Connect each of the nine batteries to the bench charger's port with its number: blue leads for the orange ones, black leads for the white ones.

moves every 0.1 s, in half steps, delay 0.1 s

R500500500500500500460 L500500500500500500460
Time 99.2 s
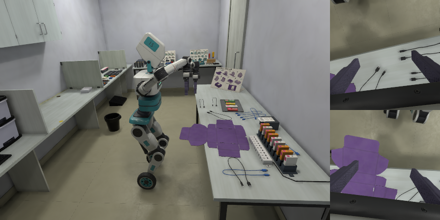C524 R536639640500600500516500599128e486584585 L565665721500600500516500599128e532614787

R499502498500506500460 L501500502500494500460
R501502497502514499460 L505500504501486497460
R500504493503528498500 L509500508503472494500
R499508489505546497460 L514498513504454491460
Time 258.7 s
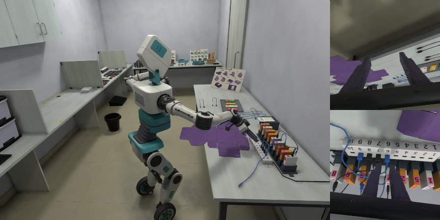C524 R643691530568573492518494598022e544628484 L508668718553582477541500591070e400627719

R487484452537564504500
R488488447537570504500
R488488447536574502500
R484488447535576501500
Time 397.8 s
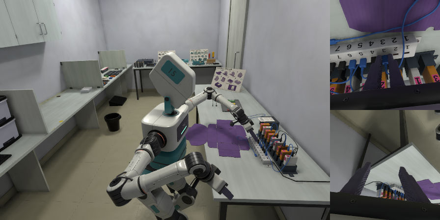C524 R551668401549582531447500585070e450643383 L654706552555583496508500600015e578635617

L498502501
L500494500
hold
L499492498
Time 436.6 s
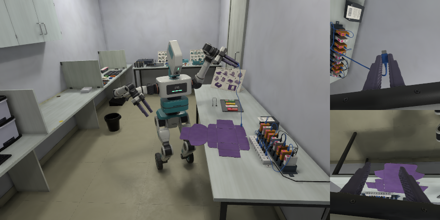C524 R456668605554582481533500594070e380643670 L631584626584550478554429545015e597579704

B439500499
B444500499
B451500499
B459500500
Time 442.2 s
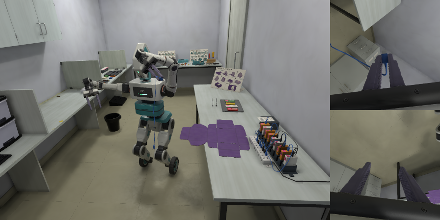C524 R336668628535582454580500560070e310643727 L493584549557550435570429507015e510579636

R502500499 B569505582
B569505582
B568505581
B566505580
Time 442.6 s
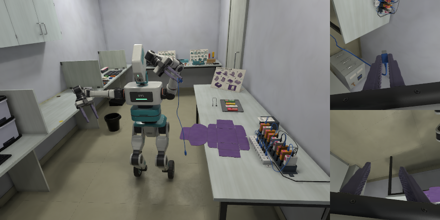C524 R350668579544582463565500576070e303643678 L521584537570550449567429523015e516579626

B564505577
B562505574
B559504570
B556503566
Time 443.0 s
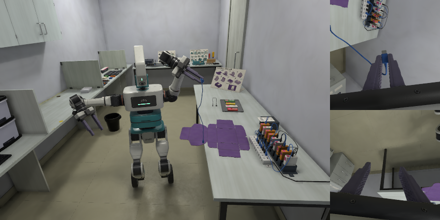C524 R376668532551582474545499589070e308643617 L552584531580550467560429538015e527579617

B552503562
L498498501 B548502557
B543502551
R498498501 B538502545
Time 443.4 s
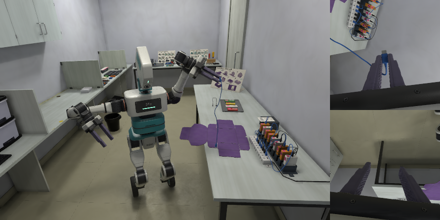C524 R404668500555582484528499596070e322643569 L577584531585550482552429548015e537579611

B532501539
R498498501 B527500532
B522500526
L497500499 B516500519
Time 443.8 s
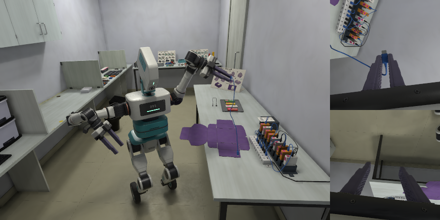C524 R425668482557582491516500599070e338643536 L593584534586550493545429554015e545579608

B509500511
R497500502 L497498499 B503500504
hold
hold
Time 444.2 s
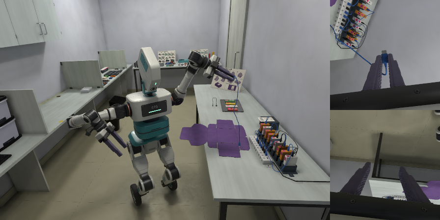C524 R428668480557582492515500599070e340643532 L595584534587550495544429555015e546579607

hold
hold
hold
hold
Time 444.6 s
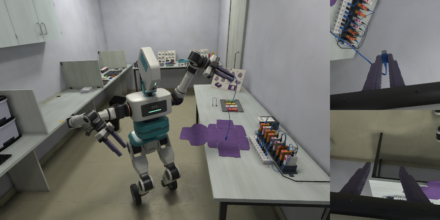C524 R429668480557582492515500599070e340643532 L595584534587550495544429555015e546579607

hold
hold
hold
hold
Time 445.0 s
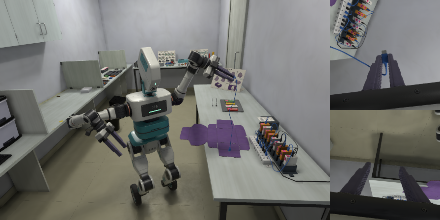C524 R429668480557582492515500599070e340643532 L596584534587550495544429555015e546579607

hold
hold
hold
hold
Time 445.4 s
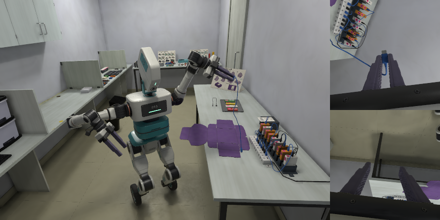C524 R429668480557582492515500599070e340643532 L596584534587550495544429555015e546579607

hold
L495506491
L491514480500502500500
L484524463
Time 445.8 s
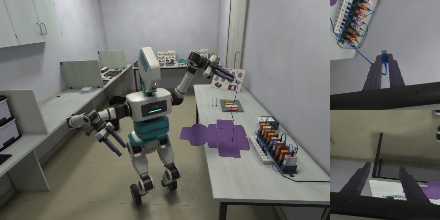C524 R429668480557582492515500599070e340643532 L595585533587550495544429555015e546579606

L479534452500504500500
L484550452499506503500
L494564462498506508500
L515578487495506515500
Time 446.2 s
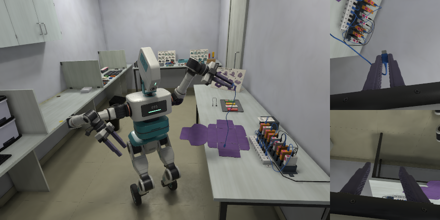C524 R429668480557582492515500599070e340643532 L591596523585552491548430553015e546582600

L534588508492506518500
L550594527490504522500
L555600535487500526500e586546554
L557600539484496525500e585556555
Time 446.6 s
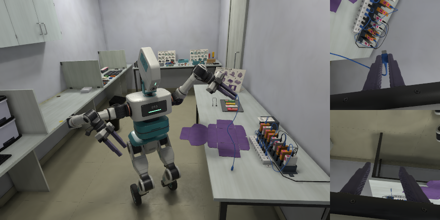C524 R429668480557582492515500599070e340643532 L601616527576563484559443557015e562589610

L560600540483492523500e576562556
L561598541480486521500e572572553
L561598541479482519500e562574552
L562598540477478516500e550570552
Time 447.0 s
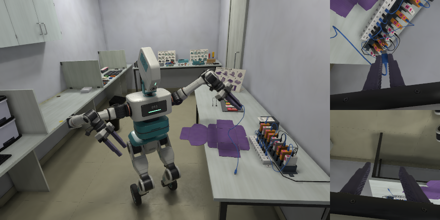C524 R429668480557582492515500599070e340643532 L613636535567571481561460568015e575600620

L562596540476476511500e546578548
L563596542476472507500e538578545
L564594544476470502500e527570542
L565592541477468497500e522572538
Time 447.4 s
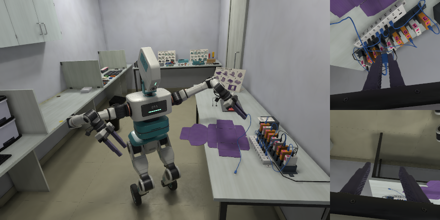C524 R429668480557582492515500599070e340643532 L627657544566573481548479585015e585617631

L566594543477468492500
L565596541478468485500
L561592539480470481500e508552518
L556584533482474480500
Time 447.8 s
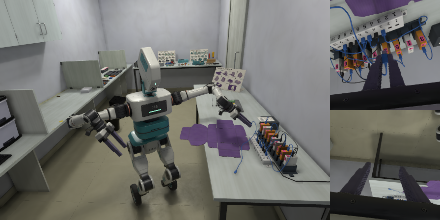C524 R429668480557582492515500599070e340643532 L643680555577563487522493597015e589634638

L545572527485480481500
L532550519488486484500
L520530511494492490500
L509514504497496495500
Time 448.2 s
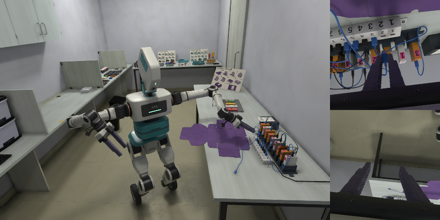C524 R429668480557582492515500599070e340643532 L650692559585553491511500599015e590638638

L501504502
hold
hold
hold
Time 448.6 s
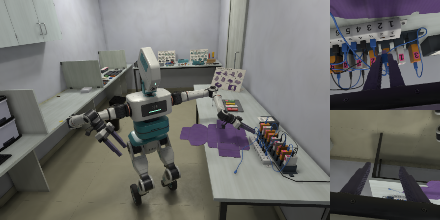C524 R429668480557582492515500599070e340643532 L650693559585551492510500600015e590639638

L504506500
L511514499
L515524498
L518530499e502512492
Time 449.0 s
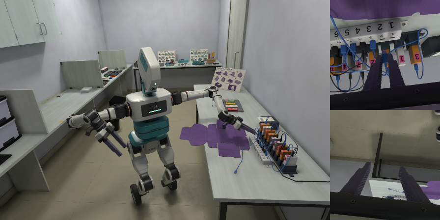C524 R429668480557582492515500599070e340643532 L652695559585551492510500600015e590639637

L516532500501500502500e502516492
L513528499e501508490
L506518499500500500500
L502512499
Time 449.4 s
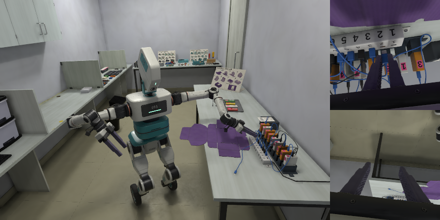C524 R429668480557582492515500599070e340643532 L655702559585552492509500600015e590641635

L500512500
L500512500
L500512500
L499516498
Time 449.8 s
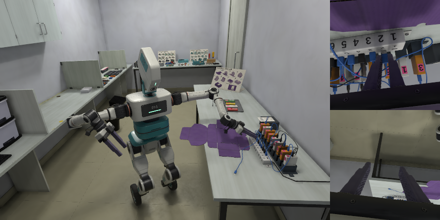C524 R429668480557582492515500599070e340643532 L655704559585552492509500600015e590642634

L502526499
L503532501
L503536501
L503536501
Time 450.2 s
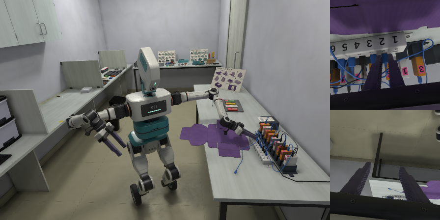C524 R428668480557582492515500599070e340643532 L655706559586550492509500600015e591643632

L503522501
L503510501
L503502501
L503494501
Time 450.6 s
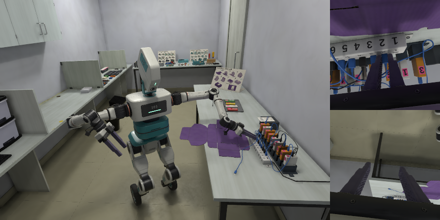C524 R428668480557582492515500599070e340643532 L655706559586551492509500600015e591643632

hold
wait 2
L500500500500500500500
hold
hold
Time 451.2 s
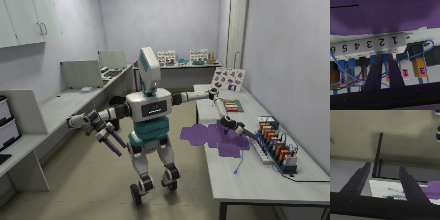C524 R429668480557582492515500599070e340643532 L655706559585553492509500600015e590642633

hold
L501496502500500500510
L501494502501500497503
L499496503
L496498500500500500500
L489496497
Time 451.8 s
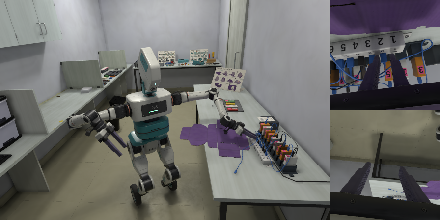C524 R429668480557582492514500599070e340643532 L655705559585552492509500600024e590642634

L481490499501502502497
L471480505
L461470504498500501500
L453464495494498506500
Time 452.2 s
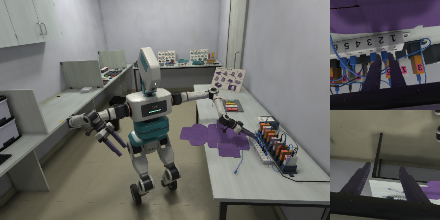C524 R429668480557582492515500599070e340643532 L651703559585553492510499599018e590642636

L450464485488498511500
L449468460476496523500
L450474437464494534500
L451480410454492545500
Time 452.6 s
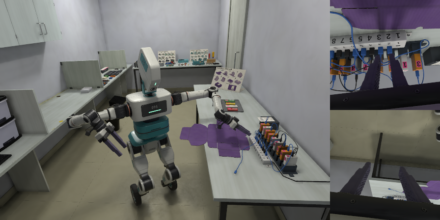C524 R429668480557582492515500599070e340643532 L641695555579559487508511599021e590640637

L451484394448488555540
L451482383448486562500e499478459
L453478377452484565500
L450480377458482568500
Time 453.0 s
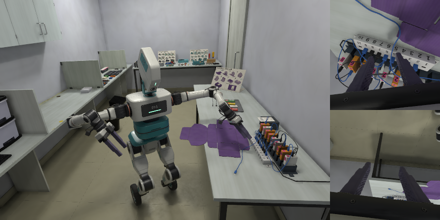C524 R429668480557582492515500599070e340643532 L629690530550579465483549586061e590635626

L447490378463482572500
L441500384468482573500
L433512395477482576500
L427530408484482576500
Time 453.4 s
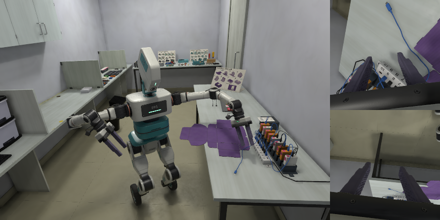C524 R429668480557582492515500599070e340643532 L618688506515585449448550569061e589636613

L423546422488482576500
L428556442495484567500
L435556459498488557500
L453544474500494539500
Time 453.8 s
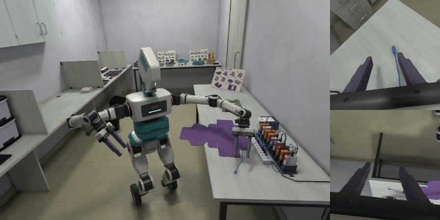C524 R429668480557582492515500599070e340643532 L600698488473576441418513556061e583648593

L471530486501496525500
L487514494500498512500
L496506498
hold
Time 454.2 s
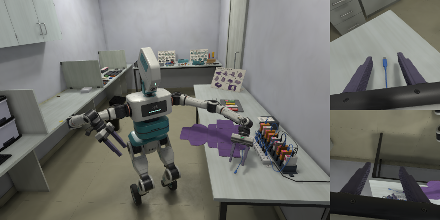C524 R429668480557582492515500599070e340643532 L594703485462571440416499554061e580652589

hold
hold
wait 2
L502498499
hold
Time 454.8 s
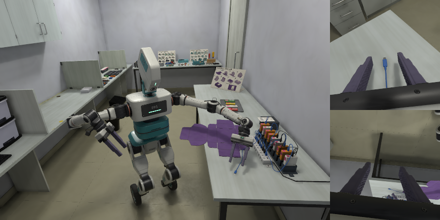C524 R429668480557582492515500599070e340643532 L594704485462571440416500554061e580652589

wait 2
L501500502 B500500499
R498500501 L503502505 B500500496
R492500502500502500500 L507502508500498500500 B500500493
R488500502 L510500510 B500500489
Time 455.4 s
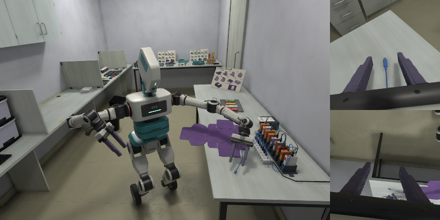C524 R428668480557582492515500599070e340643532 L594704485462571441416500554061e580652589

R486500503500502500500 L513498515500496500500 B500500486
R486500503500504500500 L518500520500496500500 B500500483
R488500502 L524500526500494500500 B500500481
R489500501500502500500 L526500529500494500500 B500500479
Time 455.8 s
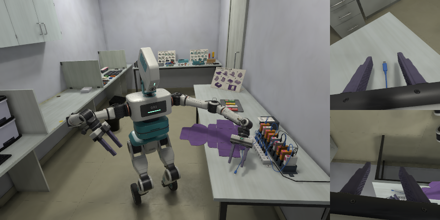C524 R419668482556582488521500598070e335644540 L592704482461571441417500555061e582652587

R492500502 L531500533500494500500 B500500479
L534500536500494500500 B500500479
L535500537500492500500 B500500480
L534500536500492500500 B500500481
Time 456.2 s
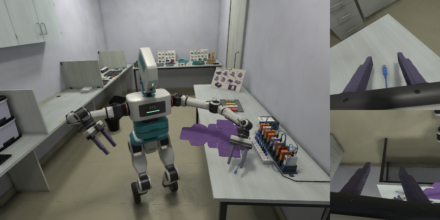C524 R409668485555582484529500596070e330644549 L590704480460571442418500557061e584652587

R503500498 L534500536500494500500 B500500484
R508500498 L531500533500494500500 B500500487
R511500496500498500500 L527502531501494502500 B500500490
R511500496 L523502524501494502500e509492525 B500500494
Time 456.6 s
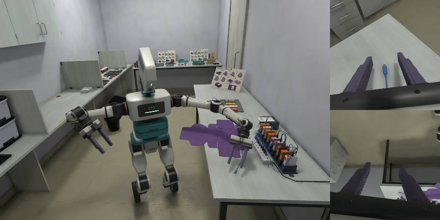C524 R404668487554582481533500594070e327644555 L591703481461571441417500556061e587652590

R513500495500496500500 L518500520500496500500
R513500495 L514498517500498500500
R511500496500498500500 L511500512500498500500
hold
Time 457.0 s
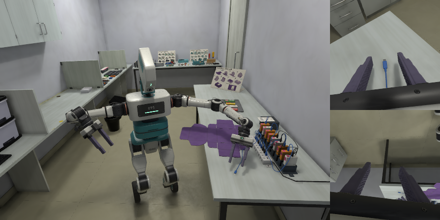C524 R405668486555582482532500595070e328644553 L594704484462571441416500554061e588651593

L501500502
hold
hold
L500500496
L500500493498502501500
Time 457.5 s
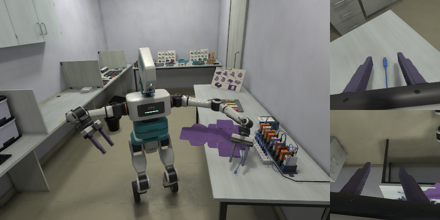C524 R406668486555582482532500595070e328644553 L595704485462571440416500554061e589651594

L499500491497504502500
L500500493
hold
L501500497
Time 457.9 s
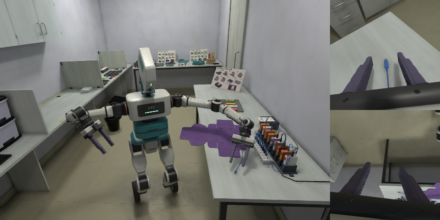C524 R406668486555582482532500595070e328644553 L595704484460569440417500555061e588652591

hold
hold
L500508500500502500465
L499518498
